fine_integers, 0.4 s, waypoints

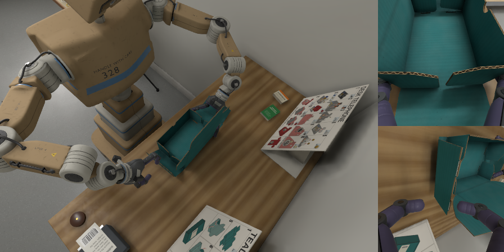R 501 -223 975, 20 59 -78, -9 81 59, 45, tips 0 -31 130, 0 30 130. L 489 94 871, -1 -77 -64, -100 0 1, 126, tips 0 88 139, 0 -82 143. Base. Camera 694 -359 1755, -24 40 -88, 76 64 8
50114,-22295,97501,-283,27780,9165,4520,0,-3147,13021,0,3033,13032,48878,9373,87074,17010,-17014,7854,12610,0,8754,13860,0,-8204,14267,0,0,0

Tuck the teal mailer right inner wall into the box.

50465,-23531,96414,-294,27595,10091,4551,0,-3146,12983,0,3120,13002,48890,9345,87077,16996,-17012,7875,12610,0,8392,14115,0,-7748,14520,10,3,0
